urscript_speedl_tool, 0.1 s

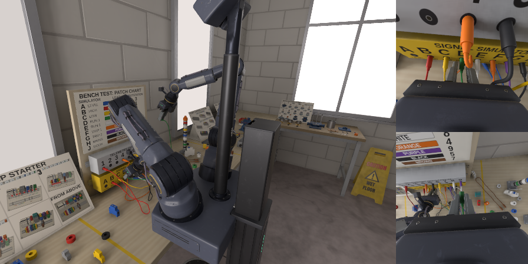R -206 294 1109, -43 87 25, 51 0 86, 11. L -378 604 968, -60 72 35, 51 1 86, 20. Base. Camera 679, 1 32 95, 100 -4 0

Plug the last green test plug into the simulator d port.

speedl(in_tool([0.000, 0.000, 0.000, 0.00, 0.00, 0.00]), a=5) # right
rq_move(255) # right
speedl(in_tool([0.026, 0.002, -0.142, 0.00, 0.00, 0.00]), a=5) # left
rq_move(195) # left
set_base([0.000, 0.000, 0.00])
